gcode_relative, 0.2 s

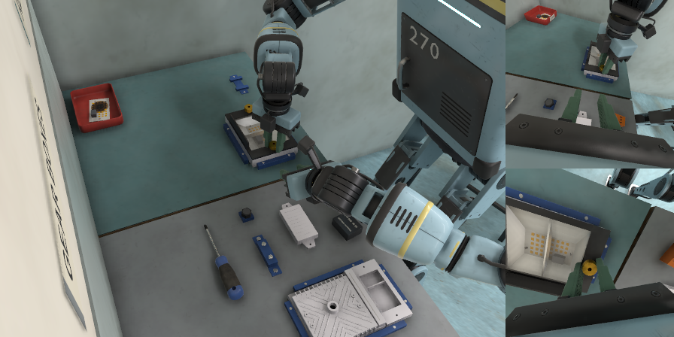R 367 -186 49, 0 0 -100, -49 87 0, 24. L 413 -13 133, -1 -82 -57, -100 2 -1, 30. Base. Camera 801 574 873, -31 -62 -72, -91 42 2

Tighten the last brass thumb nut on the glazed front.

T1 G91 G1 X-0.3 Y-0.1 Z-0.3 A0.0 B0.0 C-23.6 S0.0
